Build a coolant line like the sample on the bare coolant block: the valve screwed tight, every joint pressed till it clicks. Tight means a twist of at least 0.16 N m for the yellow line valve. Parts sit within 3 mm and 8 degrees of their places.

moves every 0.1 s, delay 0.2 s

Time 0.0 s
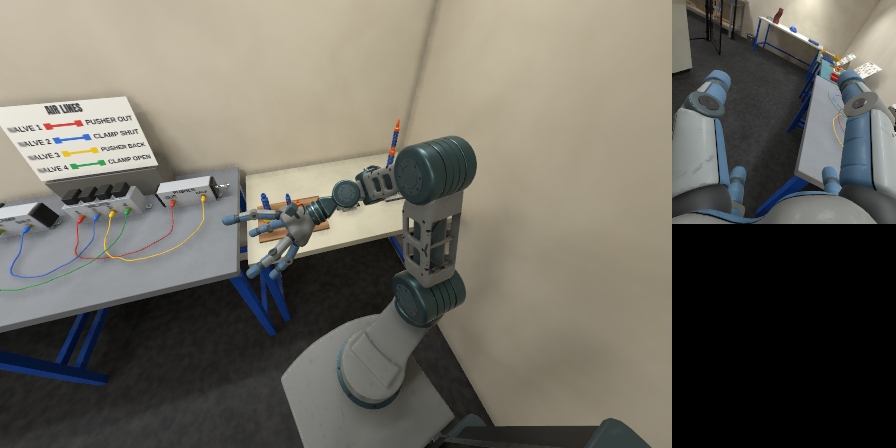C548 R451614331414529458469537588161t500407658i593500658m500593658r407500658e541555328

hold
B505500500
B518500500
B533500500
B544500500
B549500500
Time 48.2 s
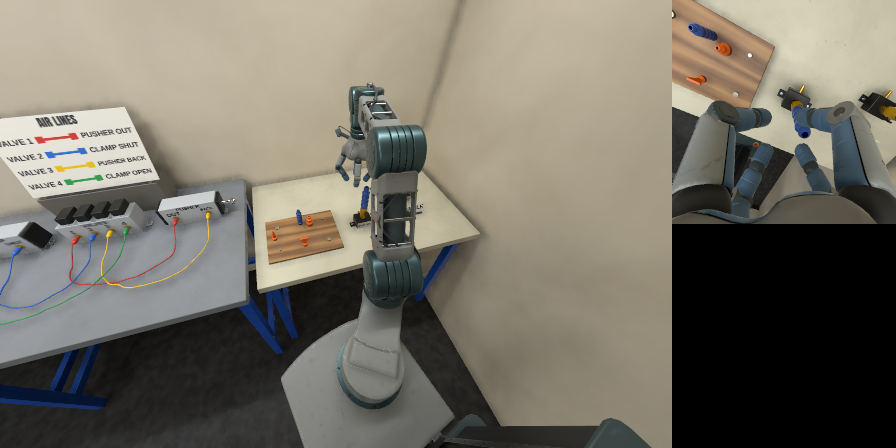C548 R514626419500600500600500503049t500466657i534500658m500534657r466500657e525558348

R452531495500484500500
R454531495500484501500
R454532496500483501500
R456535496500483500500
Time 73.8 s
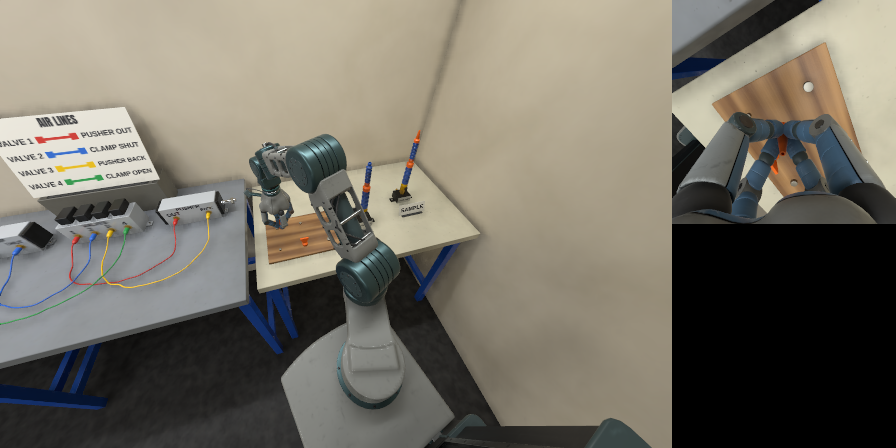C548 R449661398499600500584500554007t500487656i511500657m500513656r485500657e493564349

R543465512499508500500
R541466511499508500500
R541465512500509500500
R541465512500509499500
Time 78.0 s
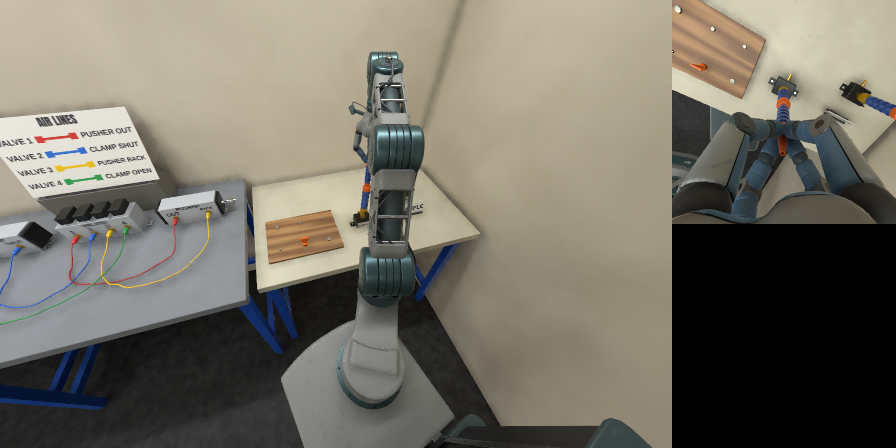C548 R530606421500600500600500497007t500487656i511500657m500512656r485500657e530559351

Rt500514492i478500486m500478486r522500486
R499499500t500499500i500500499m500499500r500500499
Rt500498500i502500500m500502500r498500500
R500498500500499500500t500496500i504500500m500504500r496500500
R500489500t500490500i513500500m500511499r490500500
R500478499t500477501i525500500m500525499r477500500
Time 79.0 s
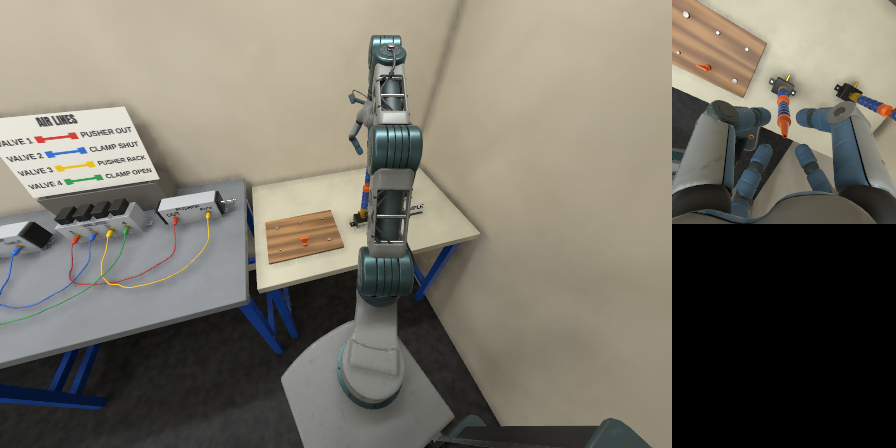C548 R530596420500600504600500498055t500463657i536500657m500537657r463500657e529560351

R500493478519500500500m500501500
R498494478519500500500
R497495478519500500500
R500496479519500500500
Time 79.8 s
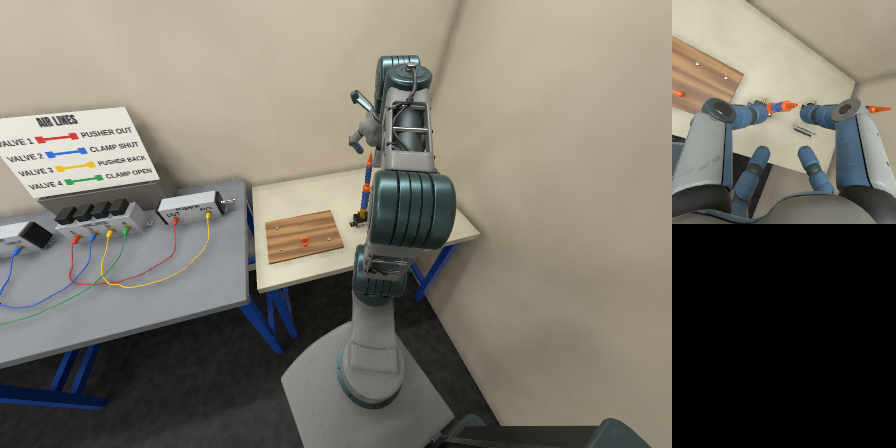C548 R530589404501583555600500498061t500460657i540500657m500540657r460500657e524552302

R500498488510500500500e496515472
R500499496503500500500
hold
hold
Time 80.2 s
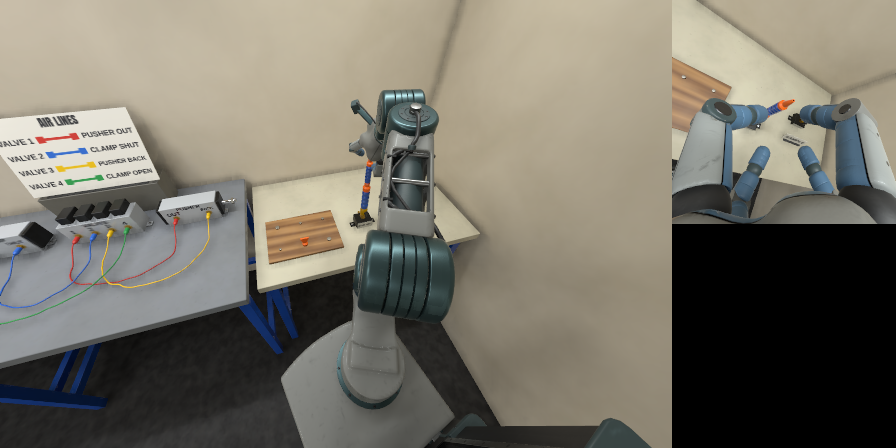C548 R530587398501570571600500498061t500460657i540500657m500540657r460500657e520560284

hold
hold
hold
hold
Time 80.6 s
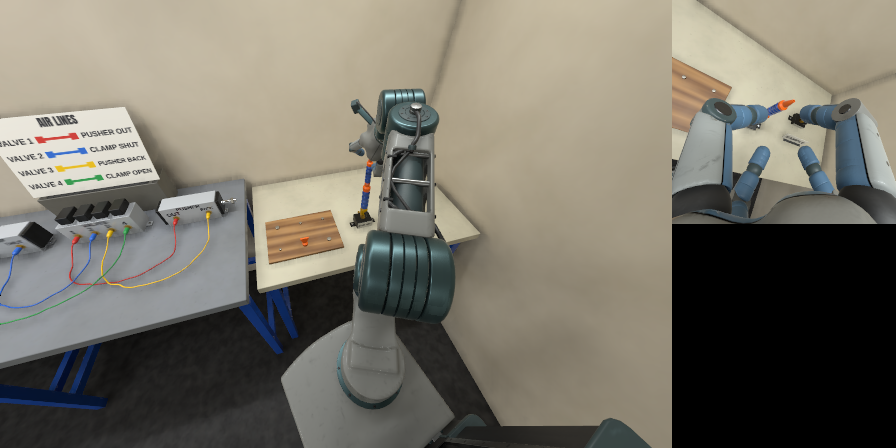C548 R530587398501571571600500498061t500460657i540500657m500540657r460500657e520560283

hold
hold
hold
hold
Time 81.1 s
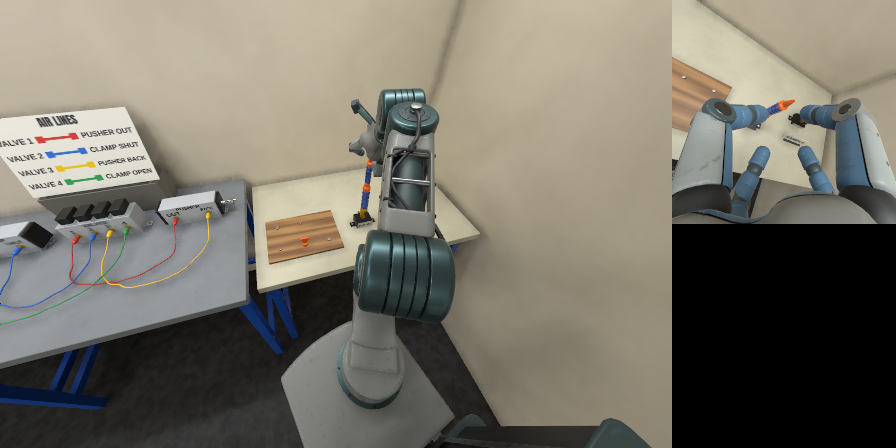C548 R530587398501571571600500498061t500460657i540500657m500540657r460500657e520560283

done
